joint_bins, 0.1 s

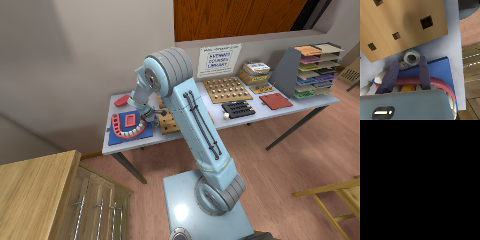R joints -28 35 4 107 -34 58 -53, 477 202 958, -4 -26 -97, -99 15 0, 44. Torso joints 552. Base. Head -14 51. Camera 14 166 1533, 61 -16 -78, -25 -97 0

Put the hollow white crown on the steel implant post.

128 130 128 127 128 127 129 155 128 128 128 128 128 128
